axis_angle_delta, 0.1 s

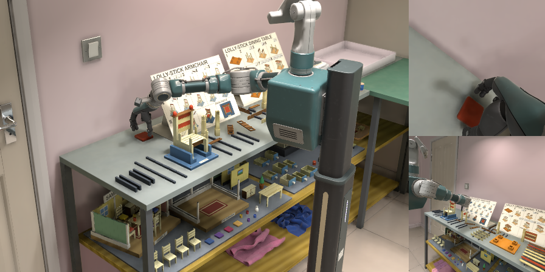R 710 5 38, -2 1 -100, 98 -18 -2, 71, tips 15 4 124, 24 90 125, 6 90 125, -10 40 66, -22 39 60. Base. Camera -649 1665 1037, 49 -76 -43, -84 -54 1

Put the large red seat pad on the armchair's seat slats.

position: 0.0 -0.1 -0.6; rotation: -0.36 -0.63 -0.69 1.4; gripper: 7.1; thumb: 0.0 0.0 0.0; index: 0.0 0.0 0.0; middle: 0.0 0.0 0.0; ring: 0.0 0.0 0.0; little: 0.0 0.0 -0.1
